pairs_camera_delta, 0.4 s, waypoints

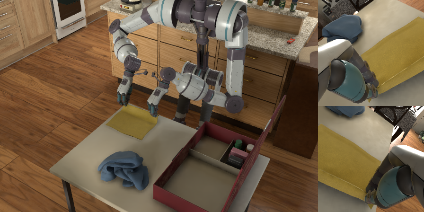R -206 -20 2164, -1 80 61, -53 51 -68, 0, tips 19 48 154, 25 66 155, 5 64 155. L -28 42 2085, 0 80 60, 52 -51 68, 0, tips 21 -46 155, 31 -64 155, 7 -64 154. Base. Camera 1360, 1 -80 -60

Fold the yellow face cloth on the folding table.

R: position x=-12 y=-2 z=-30 rotation rx=+0.1 ry=+0.0 rz=+0.0 thumb thumb_x=+6 thumb_y=+34 thumb_z=-14 index index_x=+4 index_y=-21 index_z=-9 middle middle_x=+2 middle_y=-11 middle_z=-6 | L: position x=-13 y=-2 z=-31 rotation rx=+0.0 ry=+0.1 rz=+0.0 thumb thumb_x=+5 thumb_y=-35 thumb_z=-15 index index_x=-2 index_y=+22 index_z=-9 middle middle_x=+0 middle_y=+8 middle_z=-4 | base forward=+0 left=+0 turn_left=+0.0
